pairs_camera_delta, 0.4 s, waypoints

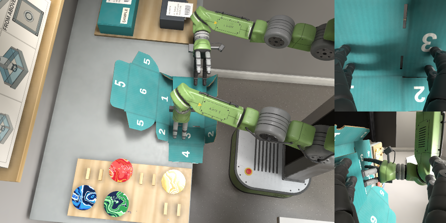R 134 -134 1247, -3 98 -21, -1 -21 -98, 126, tips 18 -73 147, 18 74 147, -18 74 147, -18 -73 147. L 56 34 1341, 0 34 94, -10 94 -34, 126, tips 19 74 146, 18 -74 146, -18 -74 146, -18 74 146. Base. Camera 1287, 0 -34 -94

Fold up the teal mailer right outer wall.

R: position x=-3 y=-38 z=-32 rotation rx=+12.0 ry=+0.2 rz=-0.1 thumb thumb_x=+0 thumb_y=-2 thumb_z=-1 index index_x=+0 index_y=+0 index_z=+0 middle middle_x=+0 middle_y=+0 middle_z=+0 ring ring_x=+0 ring_y=-3 ring_z=-1 | L: position x=+3 y=+6 z=+14 rotation rx=+0.1 ry=+0.2 rz=+0.2 grip=-27 thumb thumb_x=+0 thumb_y=-16 thumb_z=+1 index index_x=+0 index_y=+19 index_z=+1 middle middle_x=+0 middle_y=+18 middle_z=+1 ring ring_x=+0 ring_y=-19 ring_z=+1
